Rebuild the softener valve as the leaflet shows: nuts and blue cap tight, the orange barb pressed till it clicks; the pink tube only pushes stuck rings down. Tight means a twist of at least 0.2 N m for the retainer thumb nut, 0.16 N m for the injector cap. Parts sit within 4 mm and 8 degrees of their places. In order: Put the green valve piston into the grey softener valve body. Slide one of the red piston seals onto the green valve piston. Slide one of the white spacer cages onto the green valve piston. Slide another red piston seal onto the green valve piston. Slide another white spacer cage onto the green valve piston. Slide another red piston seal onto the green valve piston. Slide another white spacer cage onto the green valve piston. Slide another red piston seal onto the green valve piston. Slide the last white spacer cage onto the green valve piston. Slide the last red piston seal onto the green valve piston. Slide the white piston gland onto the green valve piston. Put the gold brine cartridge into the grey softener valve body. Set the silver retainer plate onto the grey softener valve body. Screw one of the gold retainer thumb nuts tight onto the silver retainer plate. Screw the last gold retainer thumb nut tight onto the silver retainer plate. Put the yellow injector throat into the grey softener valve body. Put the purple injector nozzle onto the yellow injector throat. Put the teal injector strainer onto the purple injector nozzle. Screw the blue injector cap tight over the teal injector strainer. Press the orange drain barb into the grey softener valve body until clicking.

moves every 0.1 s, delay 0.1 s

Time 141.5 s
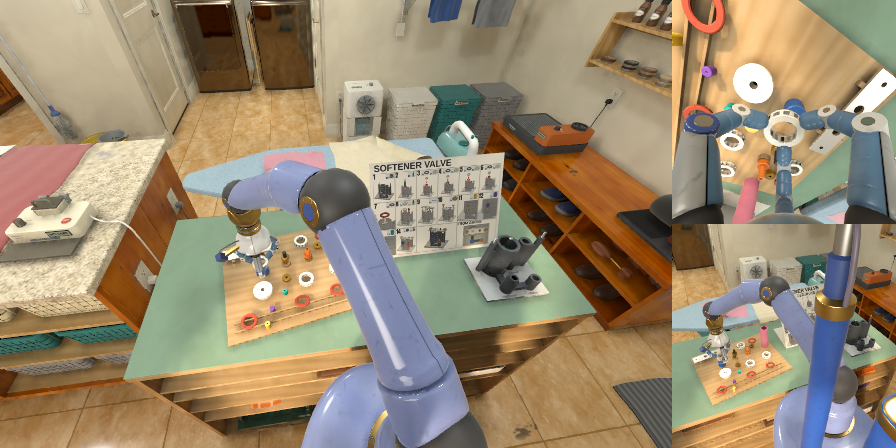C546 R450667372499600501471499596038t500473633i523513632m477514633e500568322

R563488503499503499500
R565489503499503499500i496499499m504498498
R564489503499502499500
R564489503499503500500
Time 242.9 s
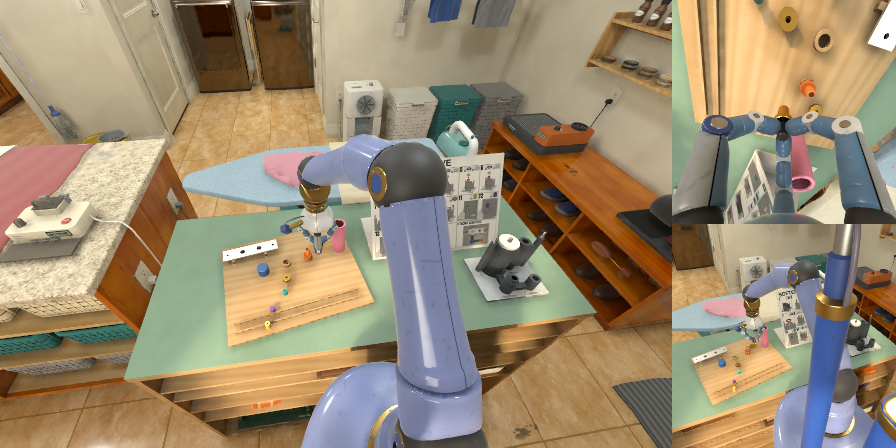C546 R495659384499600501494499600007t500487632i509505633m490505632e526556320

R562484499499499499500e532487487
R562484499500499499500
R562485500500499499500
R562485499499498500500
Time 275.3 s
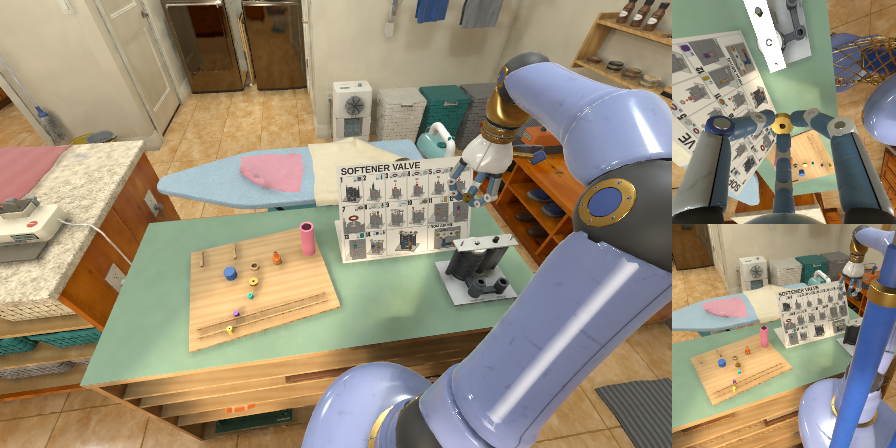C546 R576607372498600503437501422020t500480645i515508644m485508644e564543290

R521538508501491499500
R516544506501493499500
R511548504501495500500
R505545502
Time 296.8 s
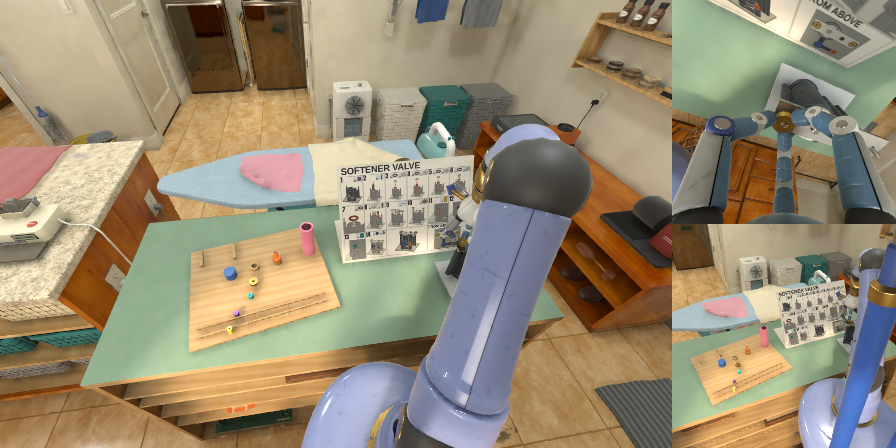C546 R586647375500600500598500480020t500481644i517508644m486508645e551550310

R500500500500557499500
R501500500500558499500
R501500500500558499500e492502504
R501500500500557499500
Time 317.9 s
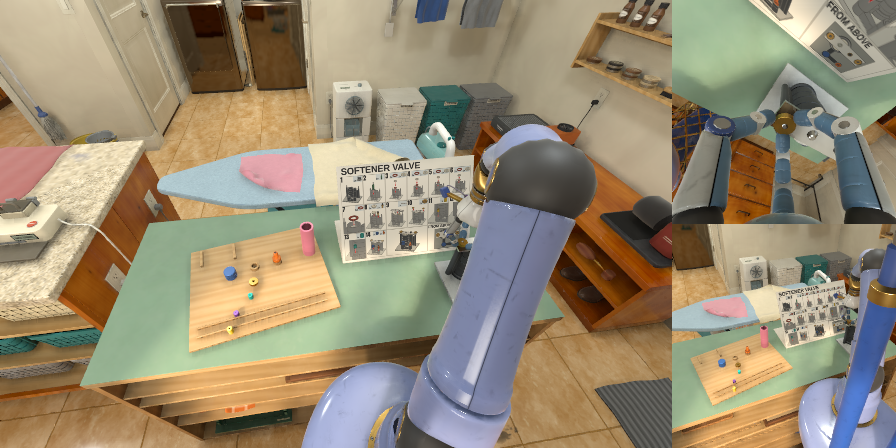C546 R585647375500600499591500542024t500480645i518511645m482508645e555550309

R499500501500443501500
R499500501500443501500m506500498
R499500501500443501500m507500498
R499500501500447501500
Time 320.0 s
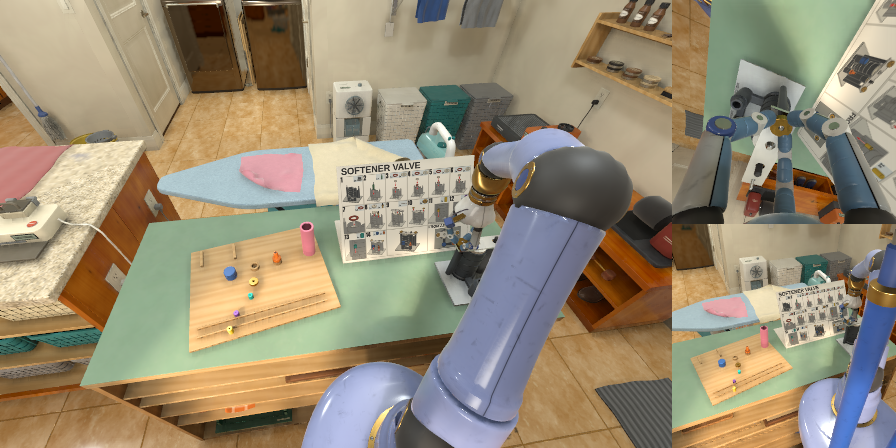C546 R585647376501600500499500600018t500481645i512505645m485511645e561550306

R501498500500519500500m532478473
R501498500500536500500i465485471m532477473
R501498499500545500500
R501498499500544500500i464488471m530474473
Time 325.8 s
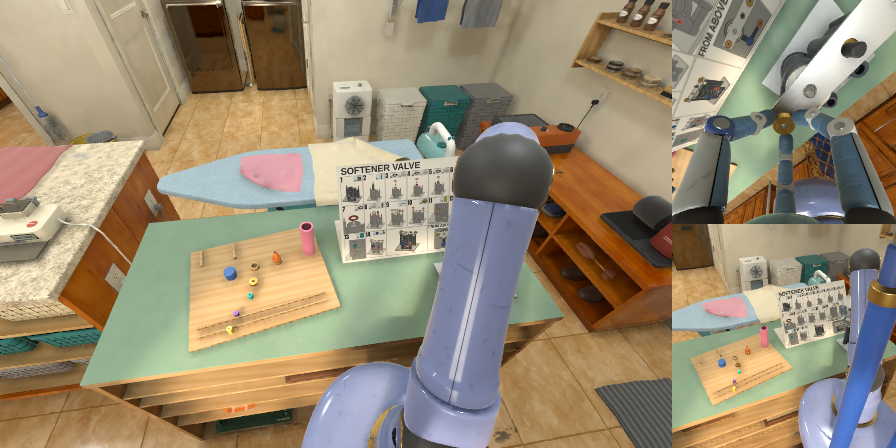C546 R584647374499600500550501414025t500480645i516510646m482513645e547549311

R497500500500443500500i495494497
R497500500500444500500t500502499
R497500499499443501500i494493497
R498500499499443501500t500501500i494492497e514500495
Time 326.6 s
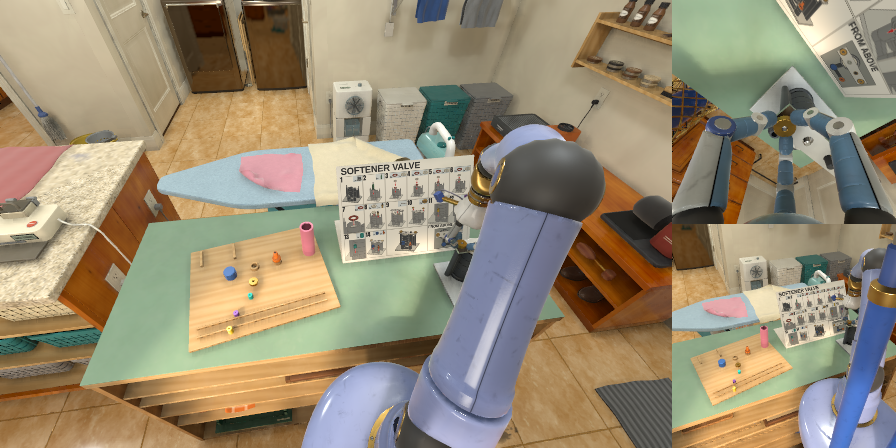C546 R584647374500600499579500561023t500482644i515506645m481514646e556549307

R500500499500443501500
R500500499500443501500i495498498m505499499
R500500499500447501500
R500500499500467501500i496499499m504498499
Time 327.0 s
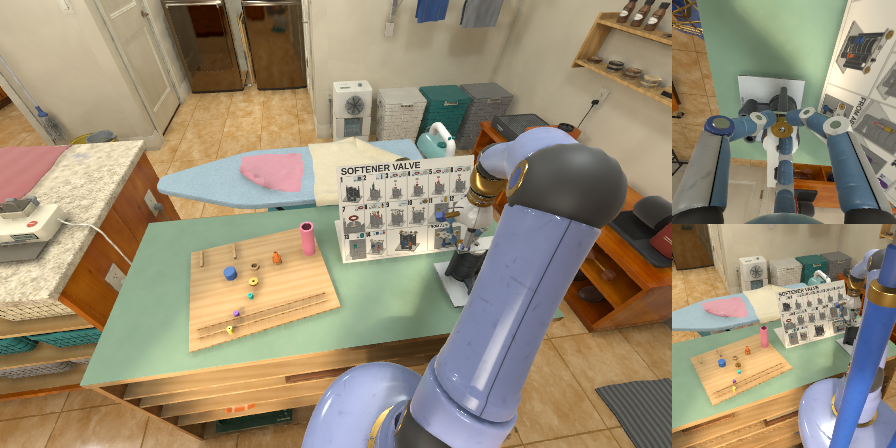C546 R583647374501600499507501600021t500481644i513504644m481514646e560549305

R501500500500488500500t500501500i497500499
Rm504499498
Ri497501499m505499498
Rt500502500i497502500
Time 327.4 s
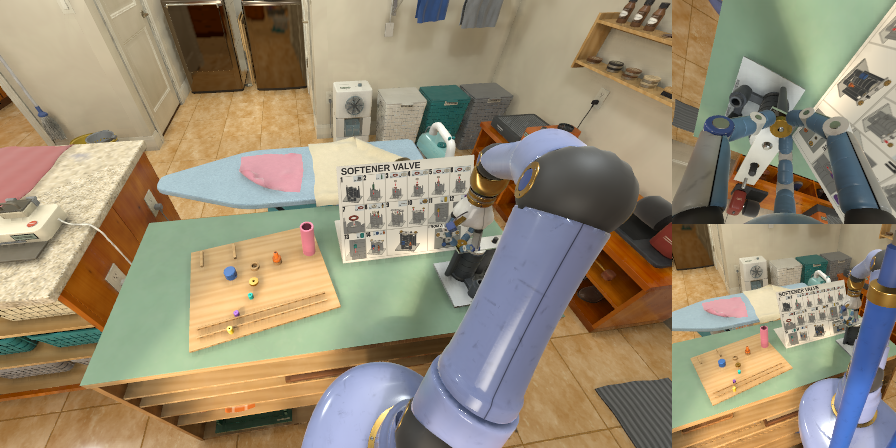C546 R584647374501600499487501599021t500481644i513504644m482513646e561549305

R504500500i497502500
R506500501501500501500
R506500501i497502499
Rt500503499m502498499
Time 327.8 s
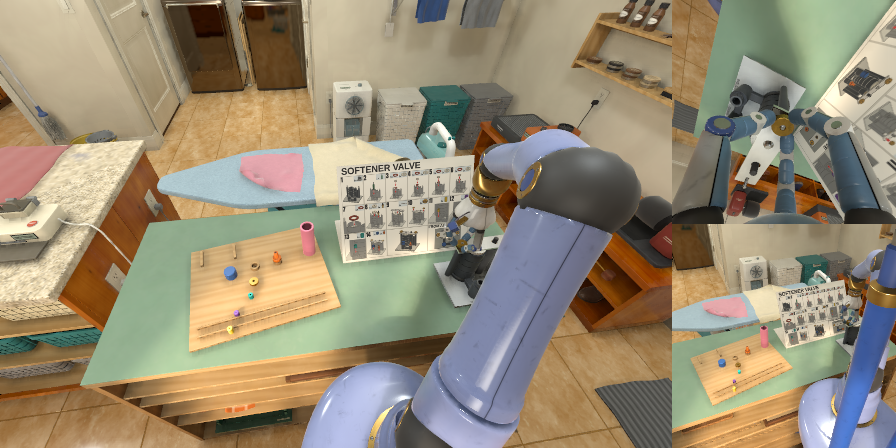C546 R585647374500600500487500599023t500480645i517507646m485513645e562549305

Ri494501498
Ri493501498m500498500
Rt500502500i490499497m502494499
Rt500513495i478490488m515487491
Rt500523487i467483475m528481479
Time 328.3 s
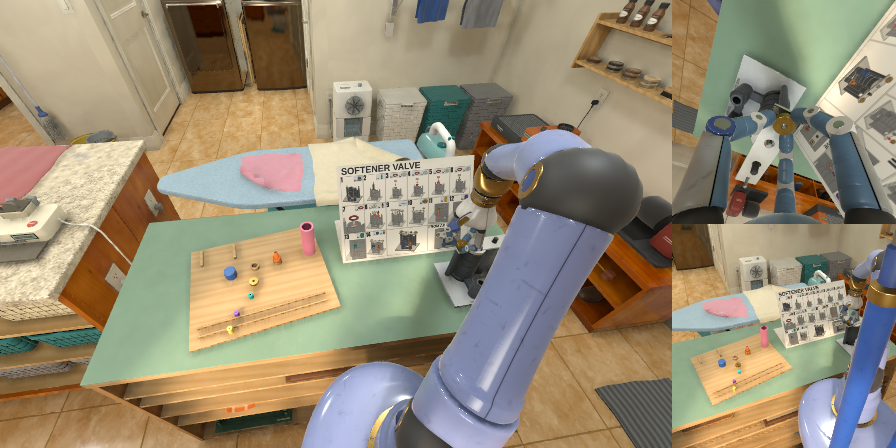C546 R585647374500600500487500599022t500481645i517507646m485511645e562549305

Rt500526484i463481470m531481475
R502500500500503500500i464482470m530482476
R501500500500518500500
R501500500500534499500
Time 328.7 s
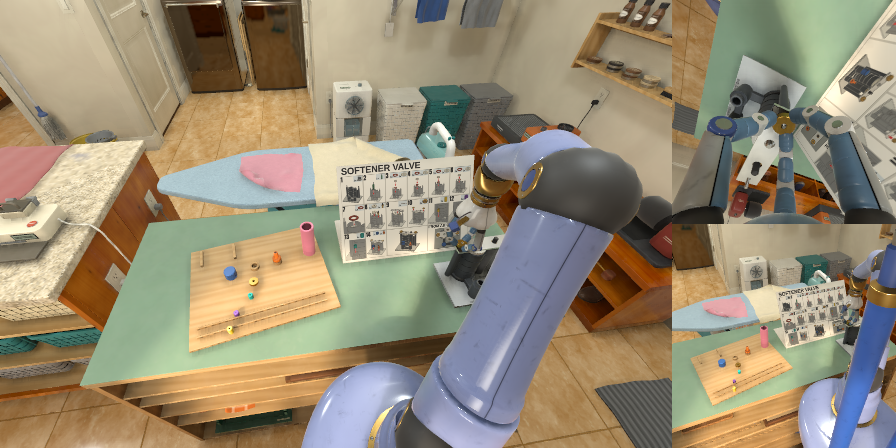C546 R585647374499600500498500600019t500482644i517505646m488511644e561549305

R501499500500541499500
R501499500500540500500
R501500501500524500500
R501500501500508499500
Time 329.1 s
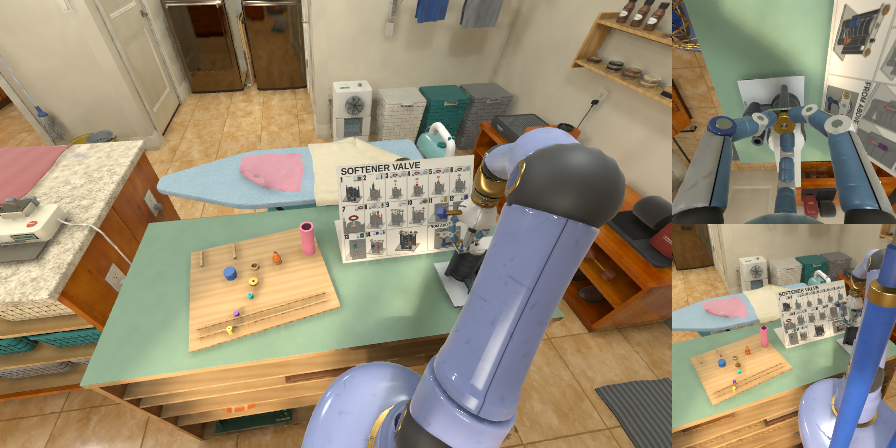C546 R585647374499600500545500589019t500482644i517504646m489511644e558549306

Ri462485470m527480477
R501499501500500500500
hold
hold
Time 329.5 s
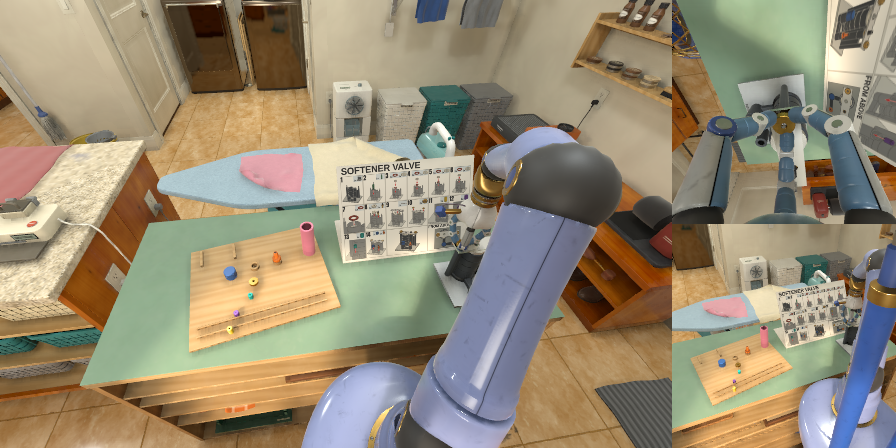C546 R585647374499600500548500588019t500482644i517505646m488511644e558549307

R501500500500517500500
R501500500500534499500
R501499500499540499500e495500503
R501499501500538500500
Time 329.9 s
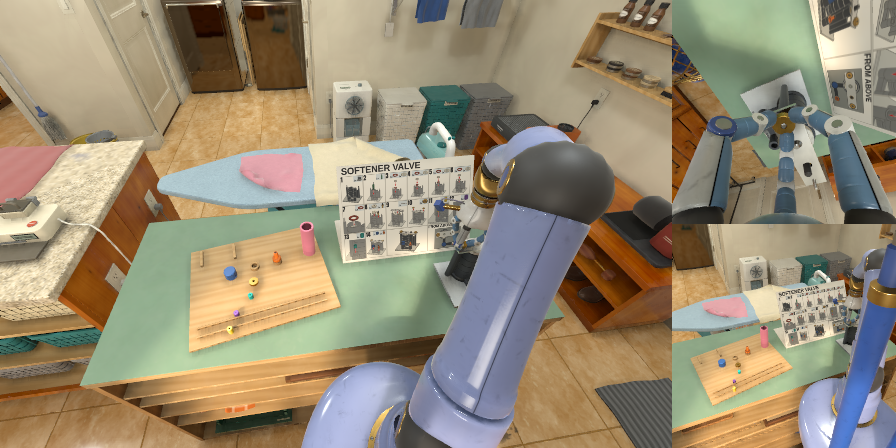C546 R585647374500600500573500568019t500482644i517505646m488511644e557549307

R501500501500525500500
Rt500526484i463486471
hold
hold
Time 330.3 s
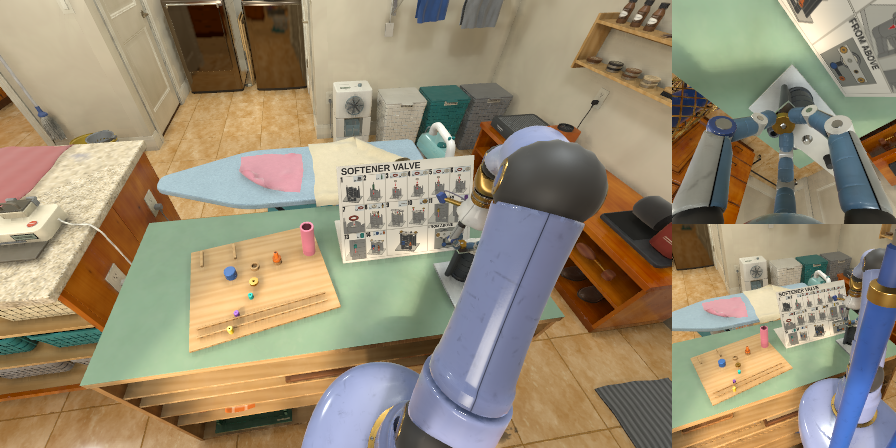C546 R585647374499600500590501544018t500482644i516505645m488510644e555549308

R501499500500516500500
R501499499500534499500
R501500499500540499500
R501500499500538500500
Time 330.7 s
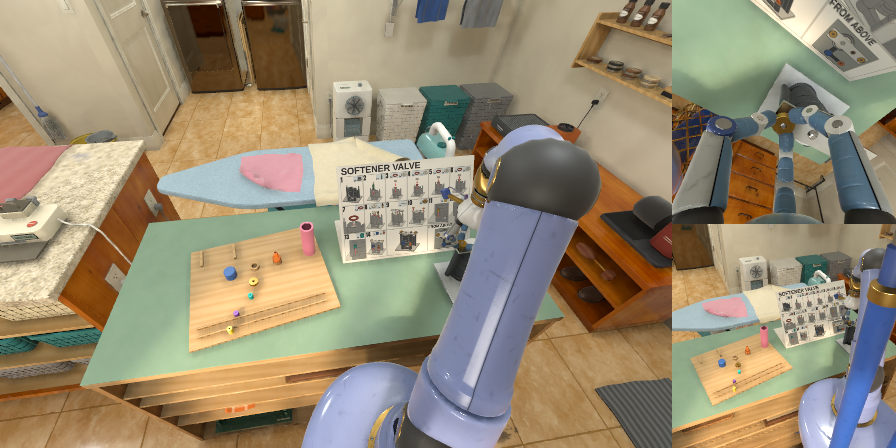C546 R585647374500600500599500514018t500482644i517505645m488511644e554549308

R502499500500524500500
hold
hold
R502500500500500500500
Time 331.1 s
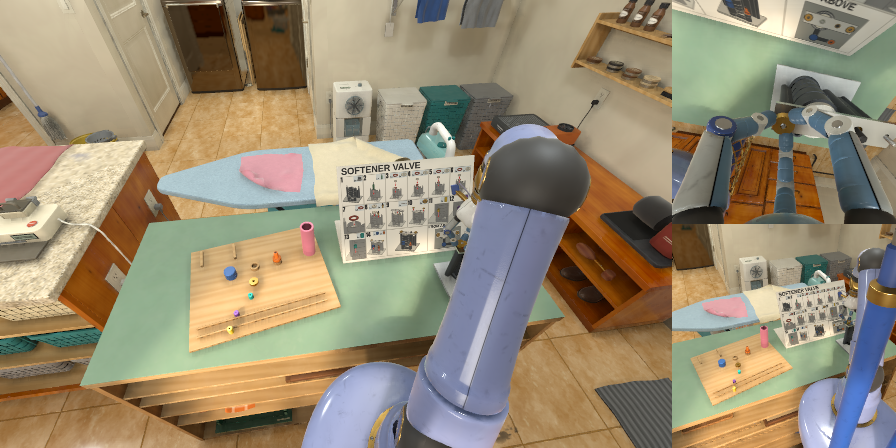C546 R585647374499600501599501485018t500482644i516505645m487510644e552549309

R501500500500503500500
R502499499499515499500
R502499499499528499500
R502500500500536500500
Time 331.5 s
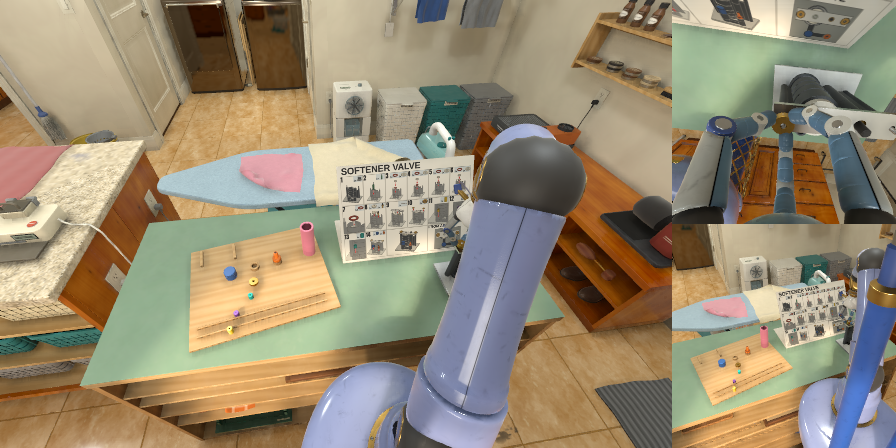C546 R585647374500600500593500463018t500482644i516505645m487510644e550549310

R502500499500534500500i464485472m529482476
R502499499500521499500
R502499500500508499500
hold
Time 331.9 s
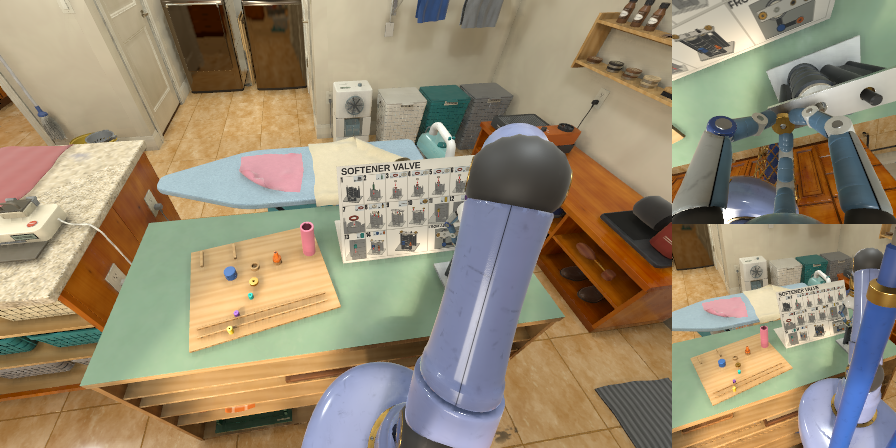C546 R585647374500600501576501435018t500482644i516505645m487511644e548549311

R502499499500500500500
R502499499500503500500
R502499499500517500500
R502499499500531500500
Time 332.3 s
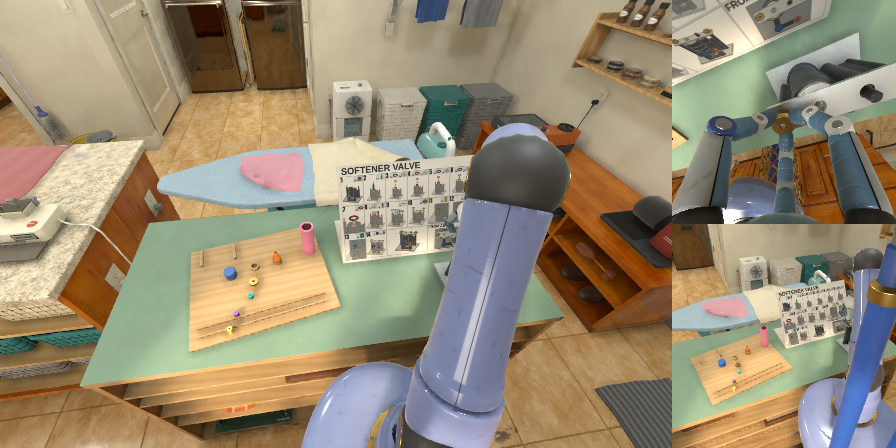C546 R585647374500600501569501427018t500482644i516505645m487511644e548549311

R502499499500539500500
R502499500499538499500e496501503
R502499500499524499500
hold
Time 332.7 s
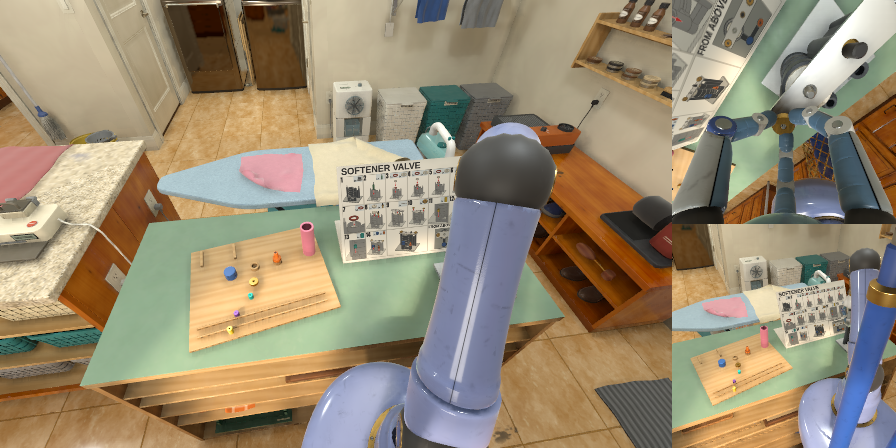C546 R585648374500600500527500404018t500482644i516506645m487511644e546550312

R503499499
R503499499500500500500
R502499499500503500500i465484474m530482476
R501499499500517500500
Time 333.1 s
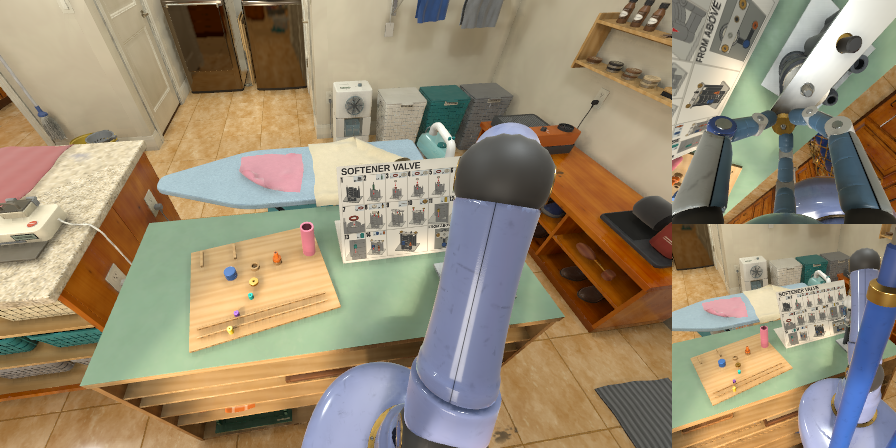C546 R585648374500600500524500403018t500482644i515506645m487511644e546550312

R500499499500532500500
R500499499500539500500
R501499499500538499500
R501499499500524499500
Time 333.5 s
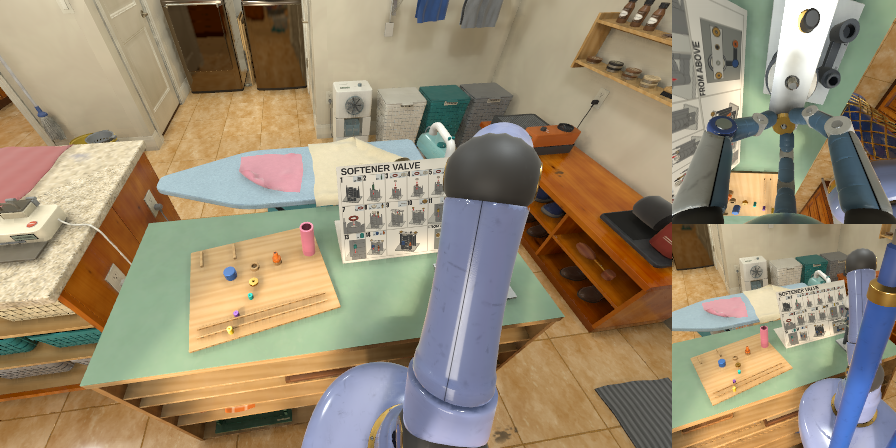C546 R585648374500600501472501404019t500482644i516505646m488511644e542550313

R501499499500509500500
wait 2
Rt500514493i480491489m516490490
Rt500499500i499500500m501500500
Ri501500500m499500500
Rt500499500i501501500m499501500
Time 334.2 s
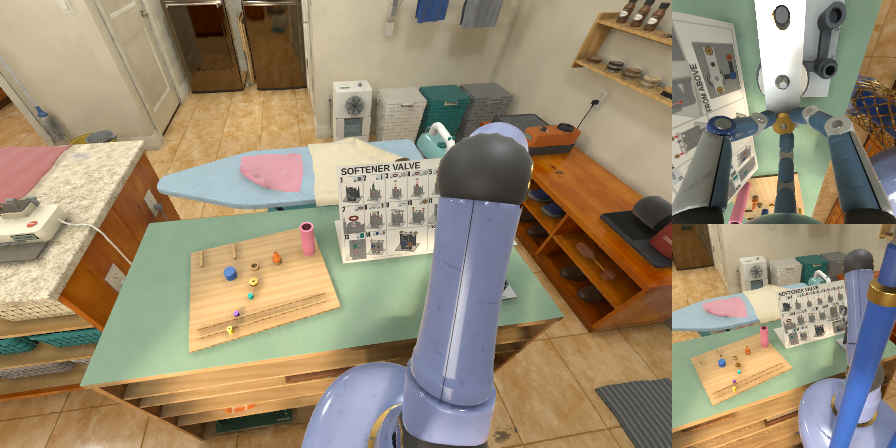C546 R585647374500600501465501407021t500481645i517506646m486512645e542550314

Rt500499499i501501499
hold
R500500500500487500500
R500500500500464500500
R500500500500448500500m501500499
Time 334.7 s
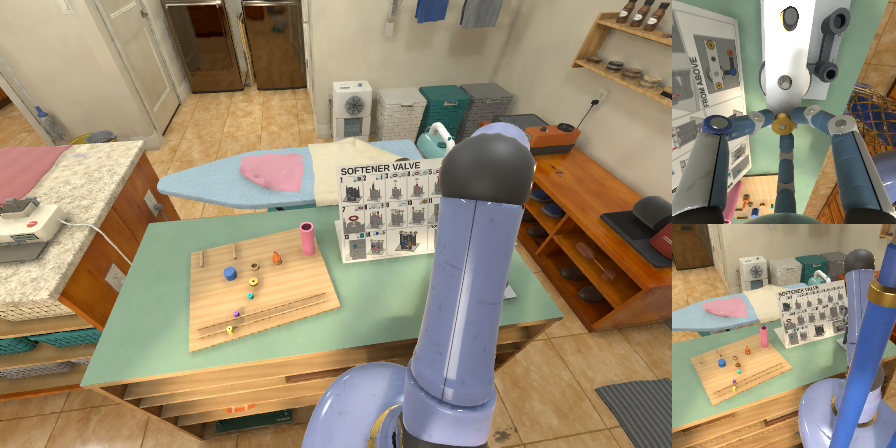C546 R585647374500600501488501401025t500479644i518507646m485513645e543550313

R500499500500444501500
R499499501500444501500
R499499501500443501500
R499499500500443501500t500501500
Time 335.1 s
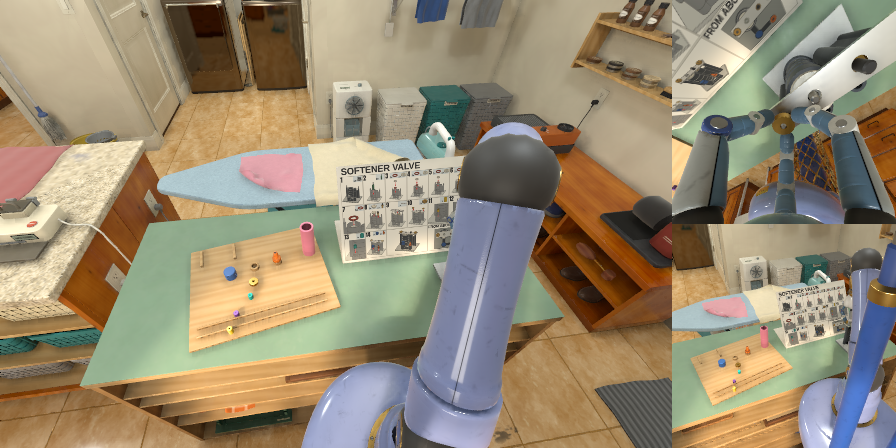C546 R584647374500600500567500425025t500479644i519507646m485513644e548549311

R500499500500443501500t500502500i500499500
R499500501500443501500
R499500501500443501500
R500500500500443501500
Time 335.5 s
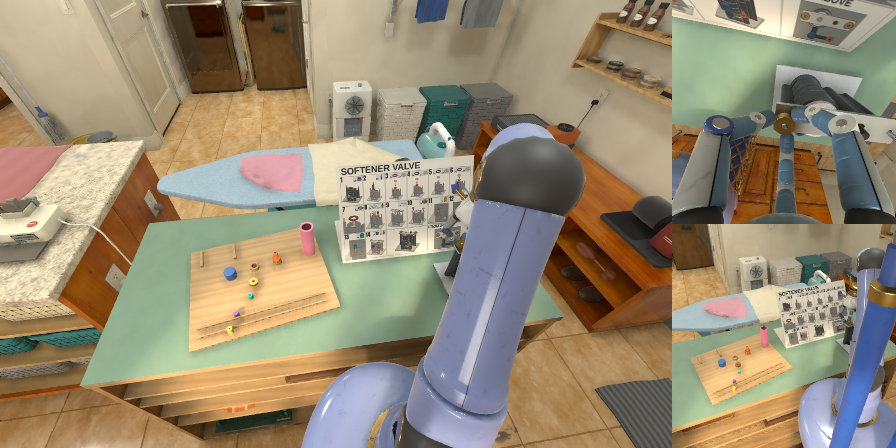C546 R584647374499600500600501501025t500481644i519507646m484513645e552549309

R500500500500443501500i499500500
R500500501500444501500
R499499501500443501500
R499499500500443501500m502499499e514501494
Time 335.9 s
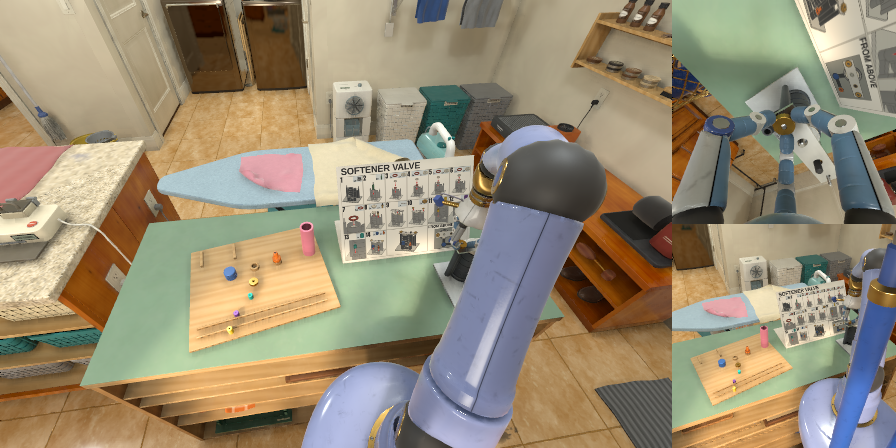C546 R584647374500600499565501576024t500480644i519507646m484513645e556549308

R500500500501444501500
R500500500501456501500m503498499
R500500501500478501500t500501500
hold
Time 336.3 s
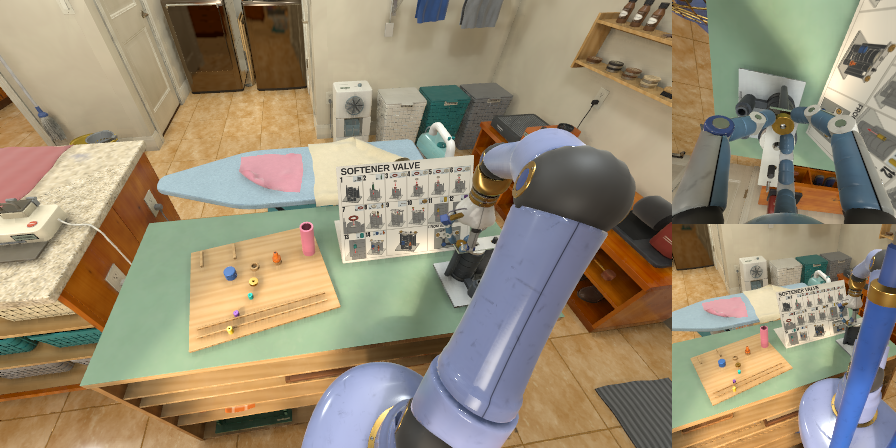C546 R584647374500600499511501599024t500480644i519507646m484513644e560549306

Rt500502500m503499499
hold
R500500499500500499500
R501500499501500499500
R502499499t500502499
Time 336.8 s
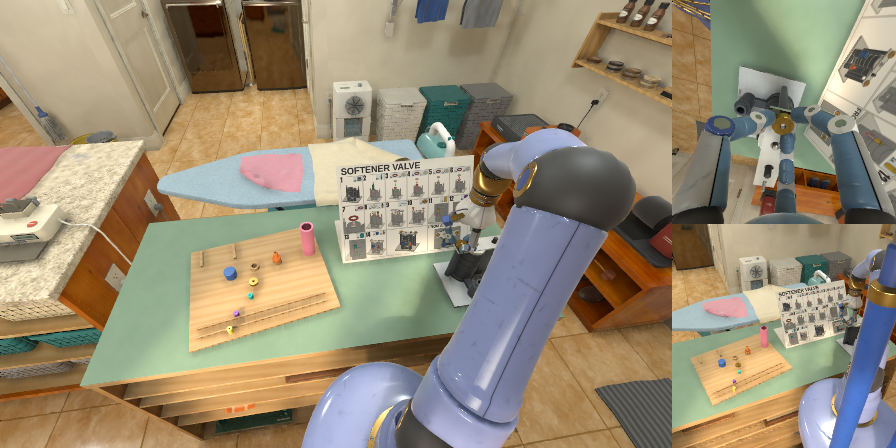C546 R584647374500600499510501600024t500480645i519507646m485514644e560549306

hold
Rm502498500
Rt500502499
Rm502497500
Rt500505499i488497496m505492497
Rt500512495i478491489m514486491
R500500500t500518491i472487483m521483485
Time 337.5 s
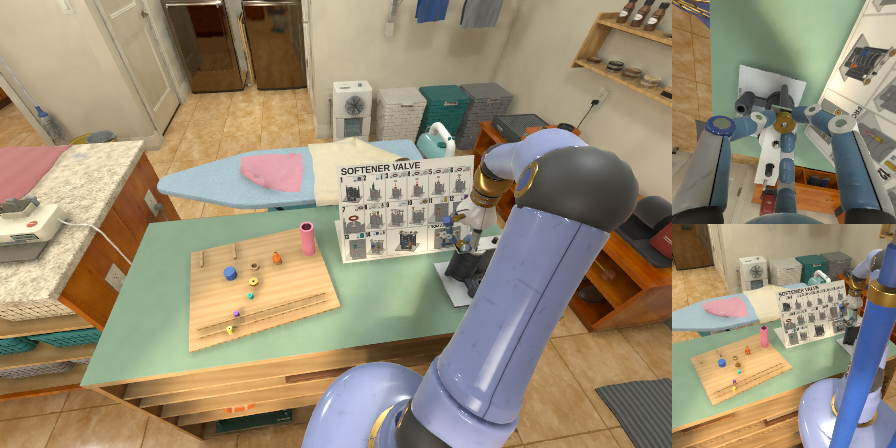C546 R585647374500600500510500600023t500481645i519507646m486513645e561549305

Rt500521489i471486480m524482482
R501500499500511500500t500523486i470485477m527481478
R501500499500530499500t500526484i468483474m529479475
R501500499500543499500
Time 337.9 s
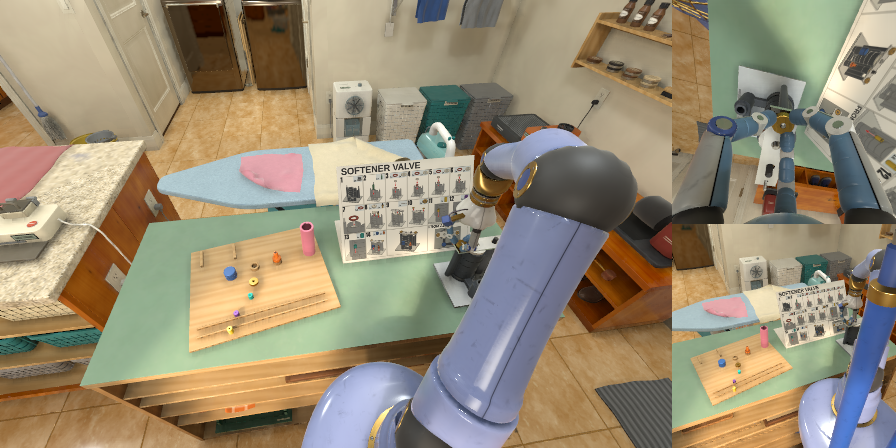C546 R585647374500600500522500598019t500482644i516506645m489513644e559549306

R501499499500547500500i467484474m526477476
R501499499500537500500i466485474m523476478
R500500500500518500500i465486474m519475480
R500500500500505500500
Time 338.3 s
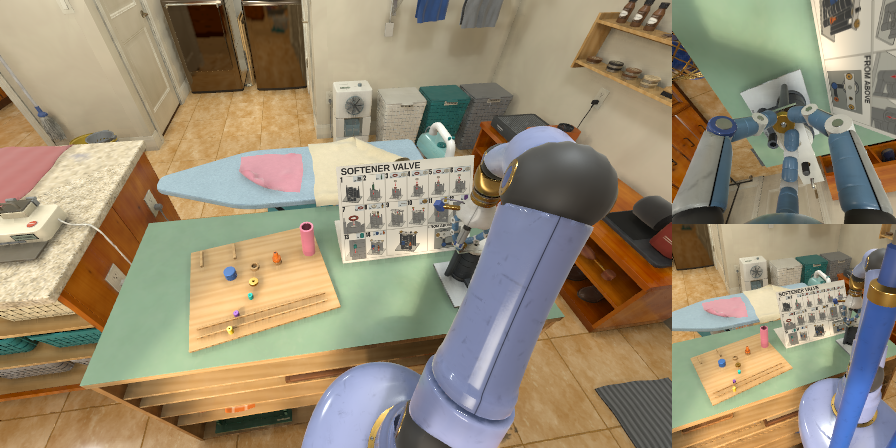C546 R585647374500600500572500570019t500482644i517503645m494515642e556549307

Rt500526484i465487474m519474480
hold
Rt500521488i470490480m512475486
Rt500515492i477494487m505478492
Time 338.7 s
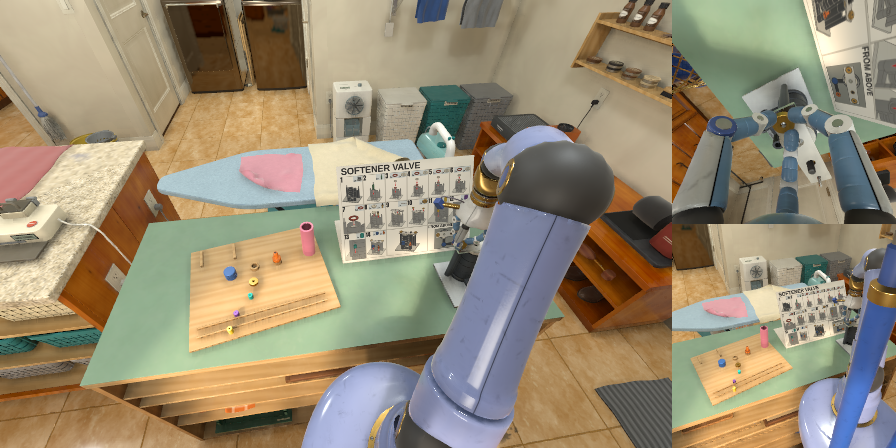C546 R585647374500600500573500569018t500482644i517504645m493514642e556549307

Rt500510496i483497493m498481497
R500500499t500507497i488499495m496485498
Rt500506497i493499497m498488498
Rt500505498i497498498m501493498
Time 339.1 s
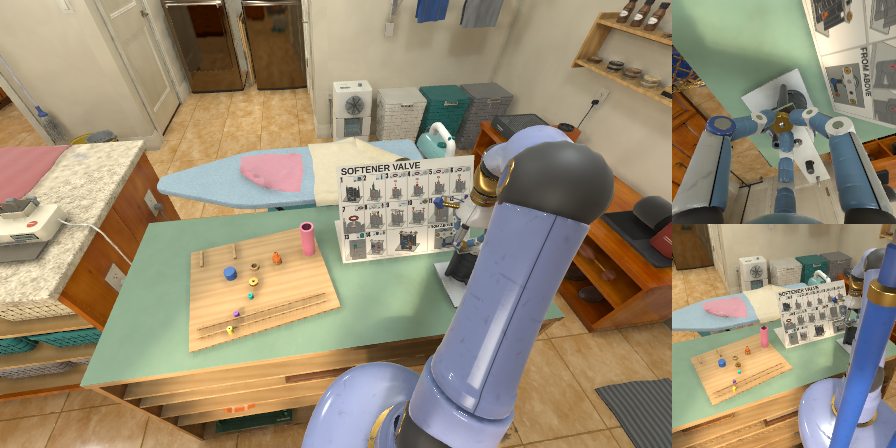C546 R585647374500600500573500569020t500480645i514508645m484510645e556549307

Rt500504499i499497499m502496499
R501498498t500502499i500498499m501498499
R501494498i500498499
R501492499t500502499i499498499m501499499
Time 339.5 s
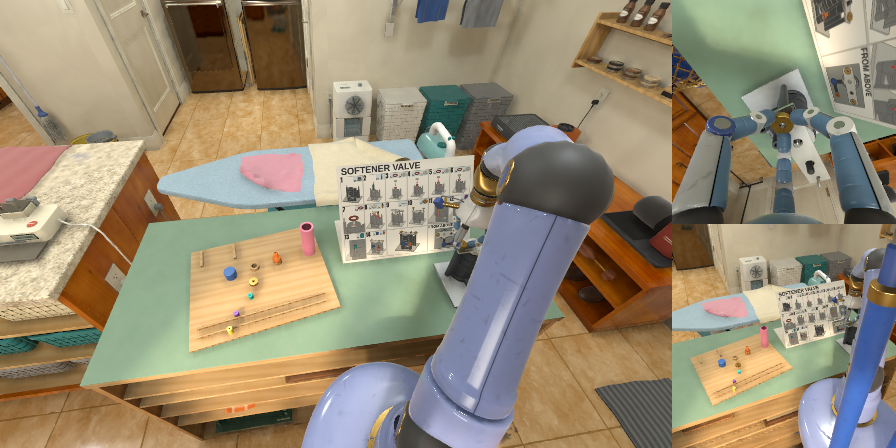C546 R585647374500600500573500569023t500480645i517508646m483510645e556549307

R500491500t500503499m501500500
R500493500t500499501i497501500
Rt500499501i497501500
Rt500497502i500503502m498501502
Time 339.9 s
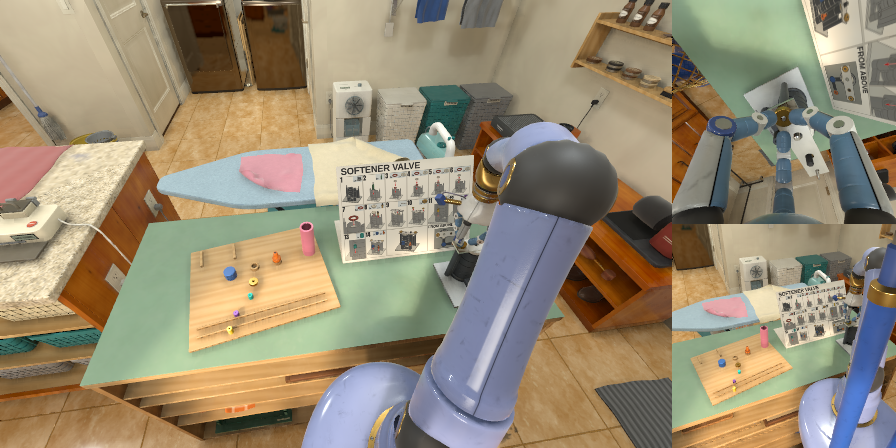C546 R585643374500600500573500569019t500482644i515506645m484509645e556548306

Rt500502502i498500502m501500502
Rm502499501
Rt500504500i496498500m504498500
Rt500506500i495497500m504497500
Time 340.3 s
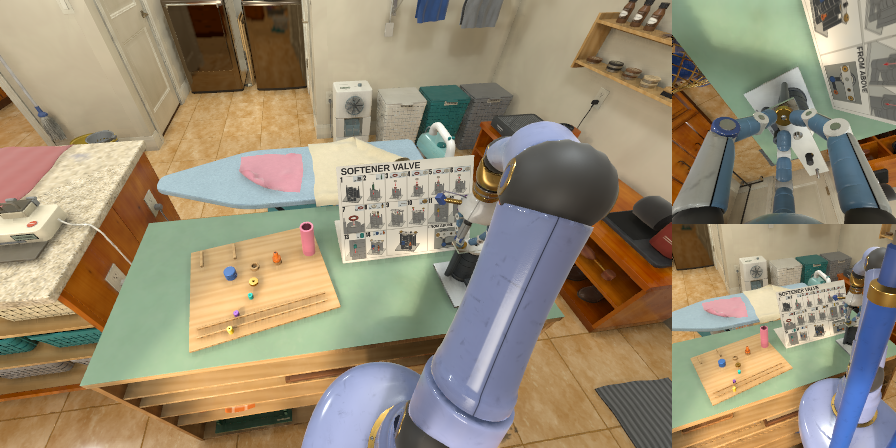C546 R585643374500600500573500569018t500482647i513508647m485509647e556548306

Rt500495500i507504500m495503500
Rt500489500i511507500m491505500
hold
Ri507504500
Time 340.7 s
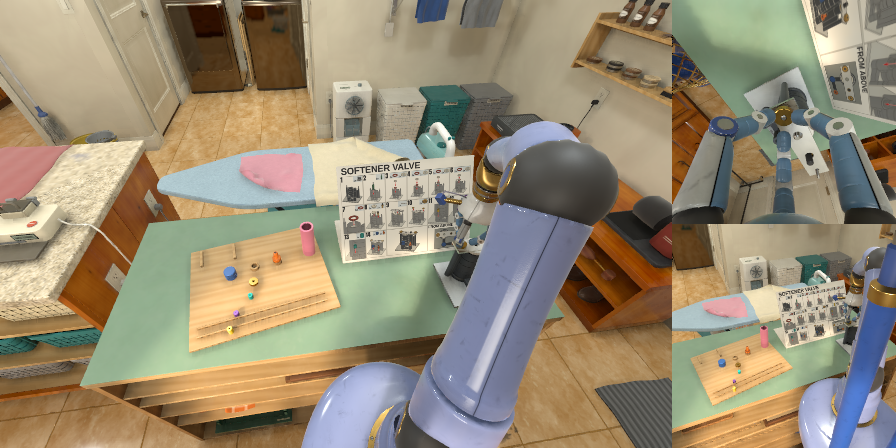C546 R585643374500600500573500569031t500475647i520512647m480512646e556548306

hold
hold
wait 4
R500507500
R500513500
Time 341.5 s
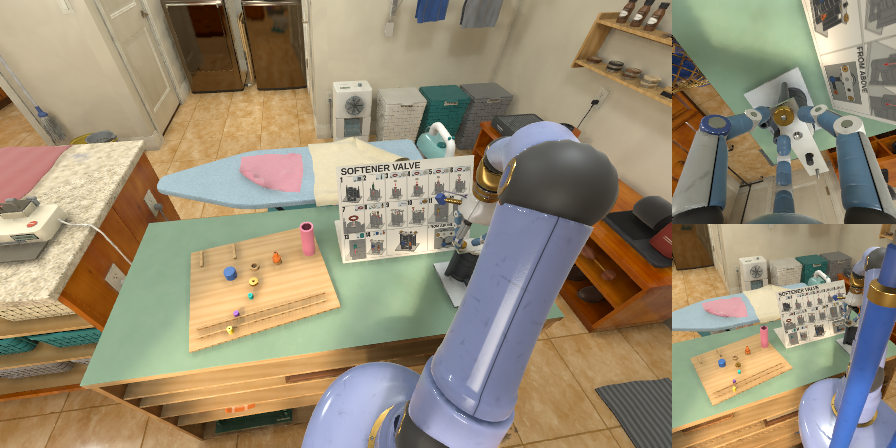C546 R585643374500600500573500569037t500473647i523513647m477513646e556548306

R500509500
R500503500
hold
hold
